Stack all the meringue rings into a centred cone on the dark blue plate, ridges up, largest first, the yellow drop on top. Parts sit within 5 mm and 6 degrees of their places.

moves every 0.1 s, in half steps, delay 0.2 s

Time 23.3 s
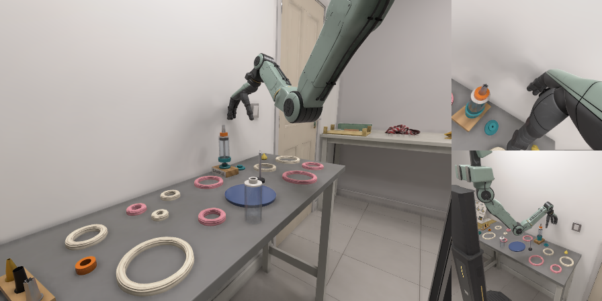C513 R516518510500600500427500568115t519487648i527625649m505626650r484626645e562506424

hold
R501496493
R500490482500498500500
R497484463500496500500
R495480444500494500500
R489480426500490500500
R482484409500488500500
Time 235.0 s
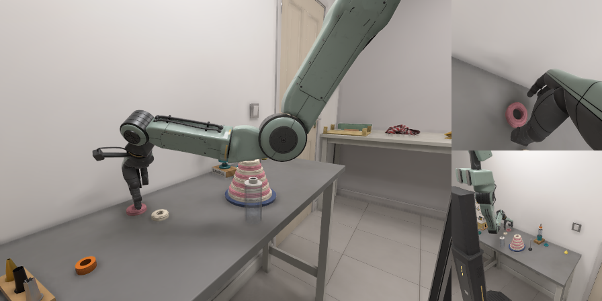C513 R427572403499600501448498585056t520505649i520608650m508552589r487548579e532520369

hold
hold
R500510503t500502500i500496500
R500522503t500504500i500494500
R502526501i500494500
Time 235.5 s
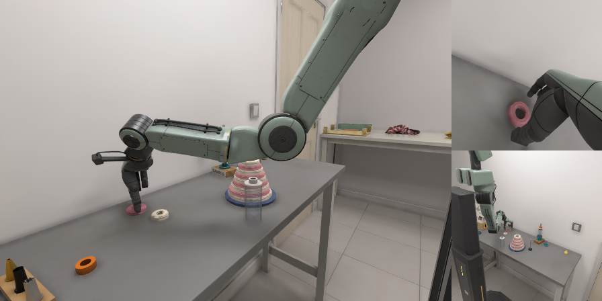C513 R426574402499600501448498586056t520505649i520608650m508552589r487548579e532520369

R500522500t500504500i500496500
R500516500t500504500
R500510500t500504500
Ri500495500
Rt501508500i501491500m500500497r500500497
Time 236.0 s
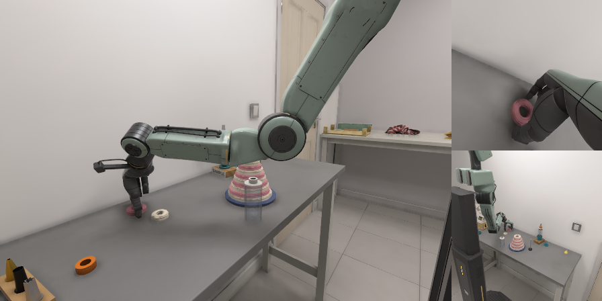C513 R426579403499600501448498585049t519509649i520601650m508552589r487548579e532520369

Rt501511500i501490500m500500496r500500496
Rt500503500i499504500m500500501r500500501
Rt501502500i499508500
Ri499510500
Rt501503500i500498500
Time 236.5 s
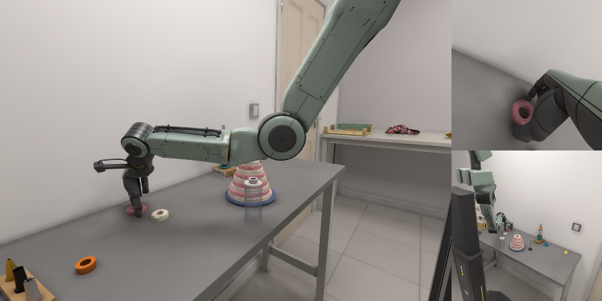C513 R426579402499600500448499585041t519512649i520592650m508552586r487548576e531520369

Rt500506500i500495500
hold
Ri500495500
Ri500495500
Ri500495500
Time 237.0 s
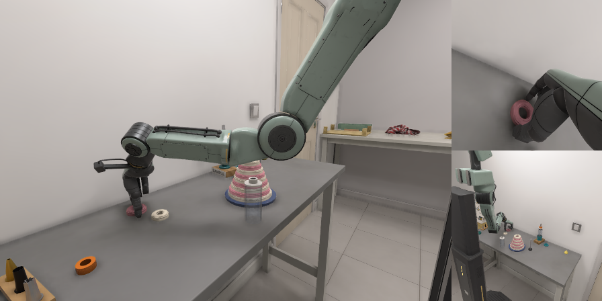C513 R426579403499600500448499585044t519512649i519597650m508552589r487548580e531520369

Ri500495500
Rt500506500i500495500
Ri500495500
Ri500495500
Rt501503500i501498500
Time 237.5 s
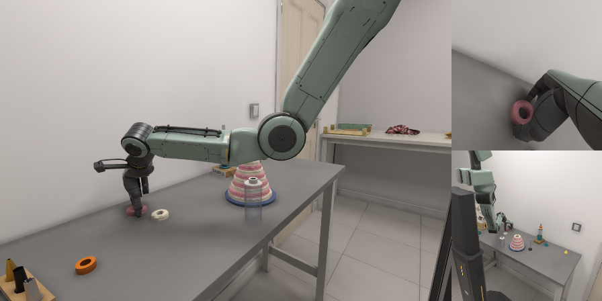C513 R426579403499600501448499586039t519513649i519590650m508552589r487548580e531520369

Rt501507500i501495499m500500498r500500498
Rt501508500i501494499m500500496r500500496
hold
Rt500508500m500500496r500500496
Rm500500496r500501497
Rt501509499
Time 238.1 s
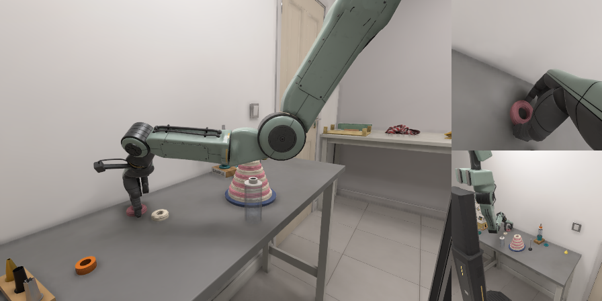C513 R426579403499600501448499586037t519514649i520588650m508552586r487548576e531520369

Rr500501498
Ri501495499m500501499
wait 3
R502506501
R502504501
R502502501
R500498500
R500494500
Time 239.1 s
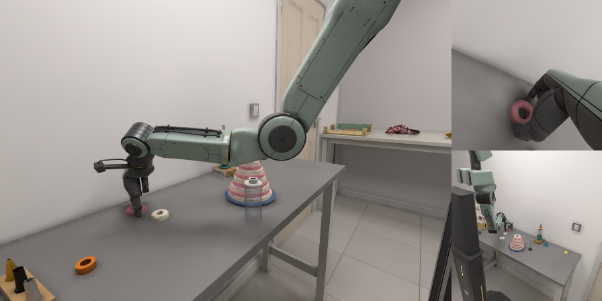C513 R426579403499600501448499586037t520514648i520588649m508553581r487550572e532520369

R500490500
R502488501t500506500i500494500
R504482501t500505500i500494500
R519466505500496500500t500505500i500495500
R537452512500490500500t500506500i501495500
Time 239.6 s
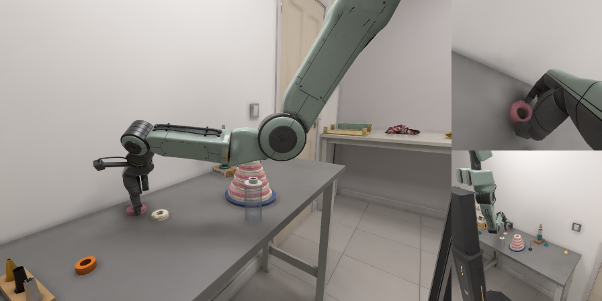C513 R426577403499600501448498585030t520520648i520585649m508553581r487550572e532520369

R560452519500484500500t500506499i501494499m500500499r500501499
R560464516500484500500t499500501i499501501m500499508r500499508
R532484508t499502501i499499501
Rt500503501i500499501
Rt500506500i501495500
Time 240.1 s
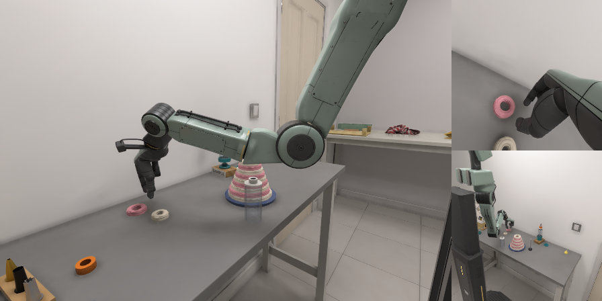C513 R437566406498600502440498580019t520527648i521578649m508552583r487550573e543525369

Rt500507500i501494500
Rt500506500
Rt500505500i500495500
Rt500505500i501495500
Rt500505500i501495500
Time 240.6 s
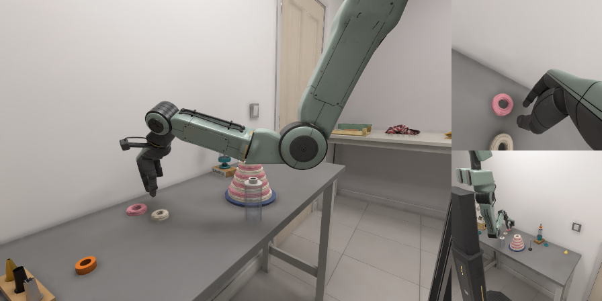C513 R438566406499600501439498579010t520534649i521573650m508552589r487549580e544526370

Rt500505500i501494500
Rt499500500i499505500
Rt499495500i498510500
Rt500491500i498514500
Rt500489500i498513500
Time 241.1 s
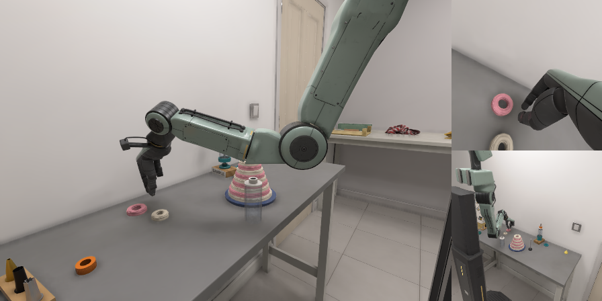C513 R438566406499600501439498580000t520540649i522567651m508552589r487549580e544526370

Rt500489500i499512500
Rt500489500i499511500
Rt500489500i500511500
Rt500488500i500511500
Rt500490500i500509500
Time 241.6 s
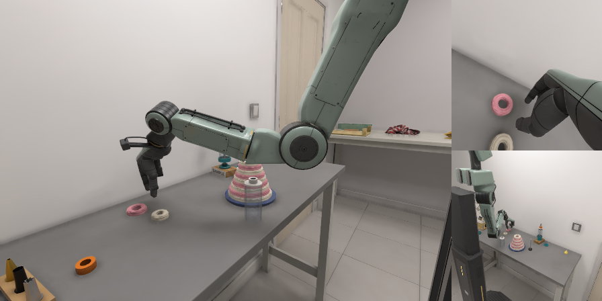C513 R438566406499600501439498580026t519525649i520588651m508552589r487549580e544526370

hold
Ri500502499
hold
hold
hold
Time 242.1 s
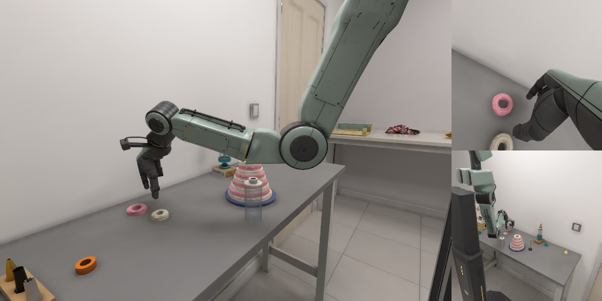C513 R438566406499600501439498580045t519512649i520600650m508552589r487549580e544526370

R500494500500496500500
R497488500500492500500
R496492499500486500500
R493496499500480500500
R491500498500474500500
R491502498500468500500
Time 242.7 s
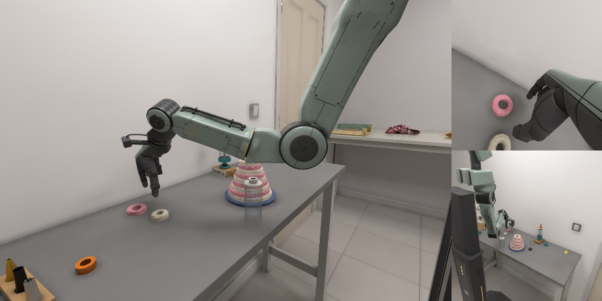C513 R438564406499600502434498575045t519512649i520600650m508552589r487549580e544526370

R491504498499466502500
R490502497499466502500
R490502497500468500500
R490504497500468500500
R490504497499466502500
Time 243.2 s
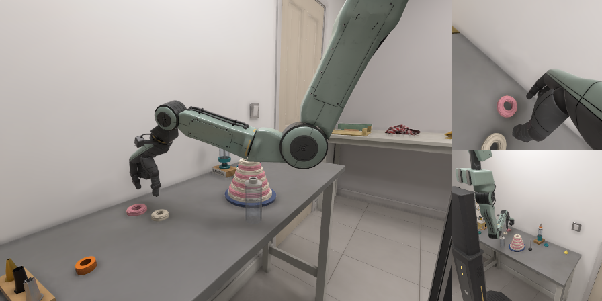C513 R435565405498600501417498555045t519512649i520600650m508552589r487549580e545526372

R491502498499466502500
R491502498500466500500
R490504497500466500500
R491506495500468500500
R493504496500468500500
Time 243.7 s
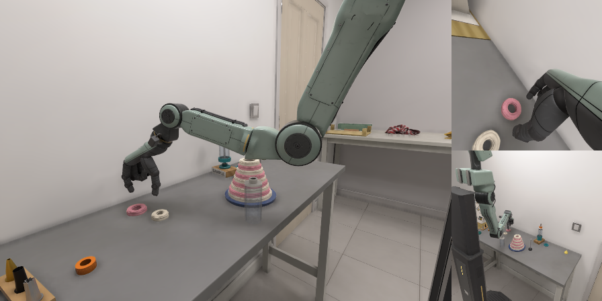C513 R432566404498600501403498522045t519512649i520600650m508552589r487549580e544525375

R491504495499466502500
R491504498497466500500
R491506498498466499500
R493504496500468500500
R493506496500468500500
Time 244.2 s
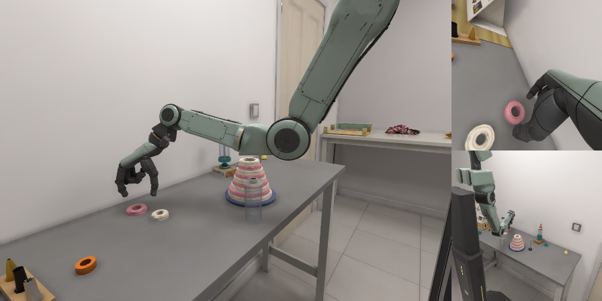C513 R430567403498600500401498490045t519512649i520600650m508552589r487549580e539522380

R493506496500468500500
R494510498500474500500
R496516499500480500500
R497520500500486500500
R500522500
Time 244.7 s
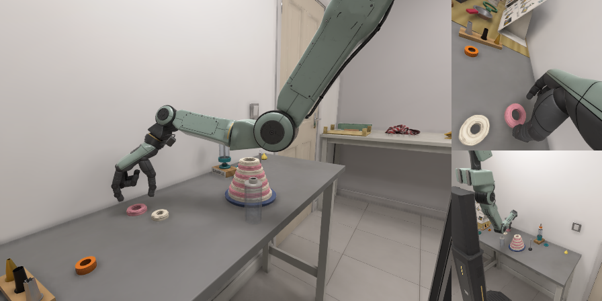C513 R427569402498600500408498461045t519512649i520600650m508552589r487549580e533518384

R500514500500498500500
hold
R500500500
hold
R500502500
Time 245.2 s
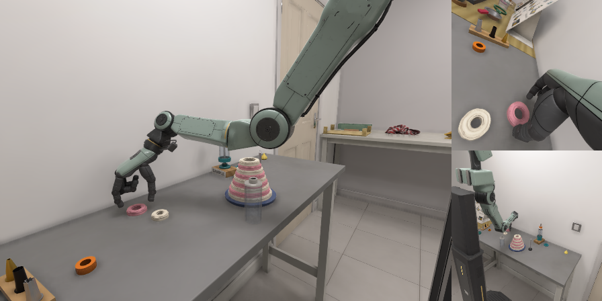C513 R427573402498600500411498454045t519512649i520600650m508552589r487549580e531517386

R500512500
R498522499
R498526499
R500522500
R500516500
R500508500
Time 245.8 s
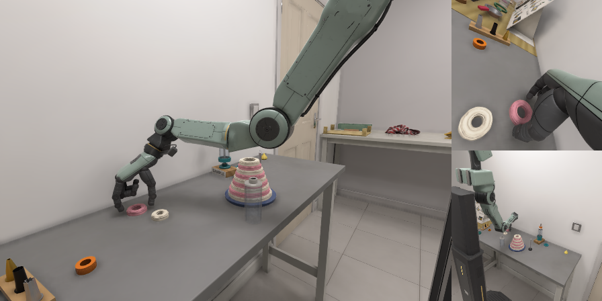C513 R427578402499600500411499454045t519512649i520600650m508552589r487549580e531517386

R501508498
Rt500501499
R501508498497500500500
Rt500502500
hold
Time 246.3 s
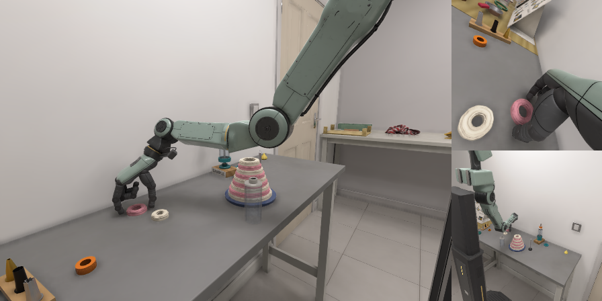C513 R427579402499600500411499454046t519511649i520600650m508552589r487549580e530517386

Rt500504500i500498500
Rt500506500i500495500
Ri500495500
Rt501506500i500495500
Ri500495500
hold
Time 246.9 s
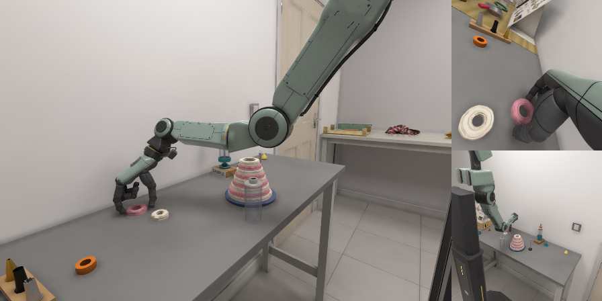C513 R427579402499600499411499454043t519511648i520596650m508552589r487549580e530516386

Rt500506500i500495500
Ri500496500
Rt500506500i500496500
Ri500496500
Rt500504500i500498500
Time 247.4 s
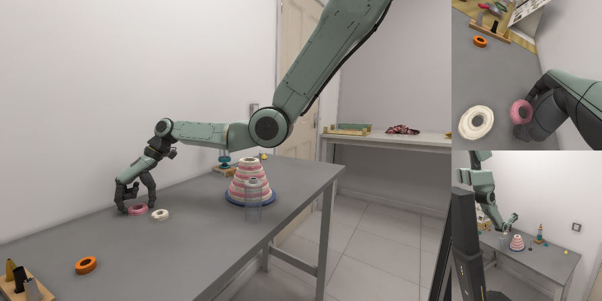C513 R427579402499600499411499454038t519514648i519590650m508552589r487549580e530516386

Rt501508500i501495499m500500498r500500498
Rm500500496r500500496
Rt501509500i501495500
Ri500496500m500500496r500500496
Rm500500496r500500497
Rt500510499i500495499r500501497
R500508500
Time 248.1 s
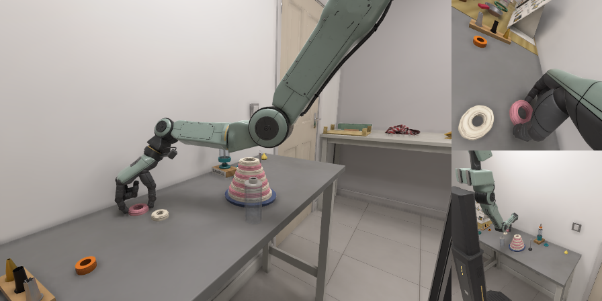C513 R427579402499600499411499454037t519514649i520587650m508552585r487549576e530516386

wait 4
R501506498
R501504498
R500502500
R500500500
hold
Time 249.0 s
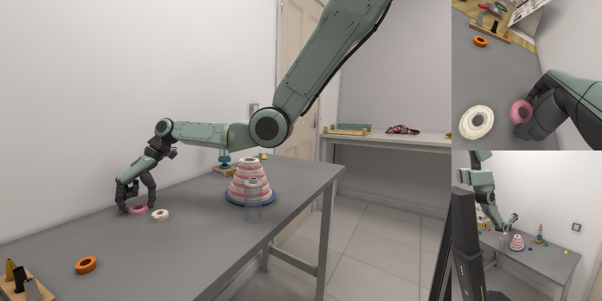C513 R427579402499600499411499454036t519515648i519587650m508552582r487550573e530517386

R501496498
R500494500
R500492500
R500486500
R504482501
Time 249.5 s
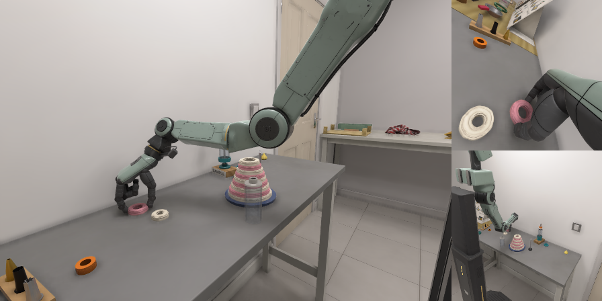C513 R427578402499600499411498454035t519517648i519588650m508552582r487550573e530517386

R519468505500504500500
R537452512500508500500
R563450518500512500500t500506500i501493499m500501499r500500499
R580452525500516500500
R589456527500518497500
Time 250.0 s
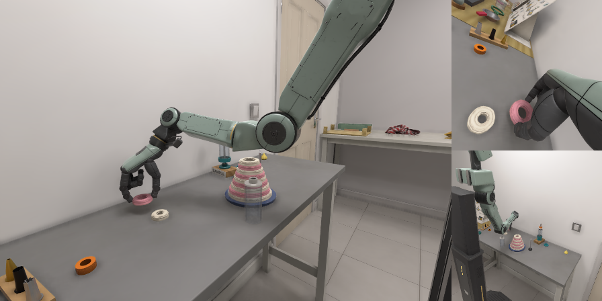C513 R431571403498600499410498457034t519517648i519588650m508552582r487550573e535519385

R591456529500518497500t501507499
R589458527500518497500
R590458526500520497500
R592458527500520497500
R592458527500520497500
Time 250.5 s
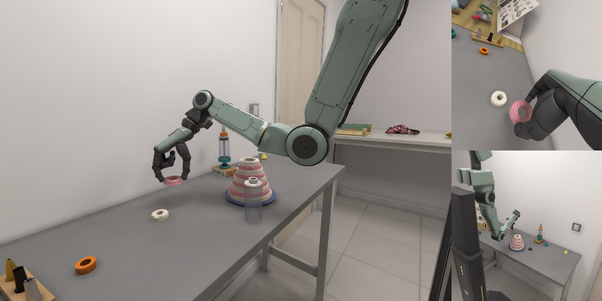C513 R457556411498600500403498475034t519517648i519587650m508553581r487550572e553527380

R592460527500520497500
R592460527500518497500
R590460526498518499500
R593462526498520499500
R596470525500520497500
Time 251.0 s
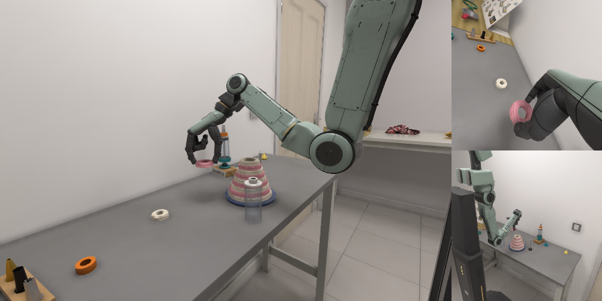C513 R483544419497600500400497494033t519518648i519587650m508553581r487550572e567531375

R597476524501520496500
R596486523500520497500
R591498522500518497500
R572512516500514497500
R548520511500510497500t500506500i501493499
